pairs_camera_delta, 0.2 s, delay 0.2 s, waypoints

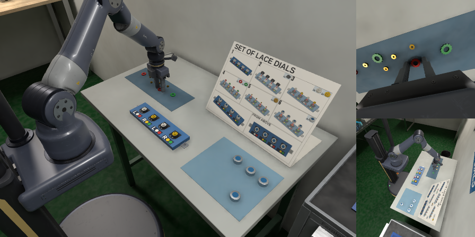R -86 -150 1244, 6 75 66, 64 47 -60, 35. Base. Camera 710, -6 -75 -65

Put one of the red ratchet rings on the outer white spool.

position x=-1 y=+0 z=+0 rotation rx=+0.2 ry=-0.2 rz=-0.2 grip=-14 | base forward=+1 left=+0 turn_left=+0.0
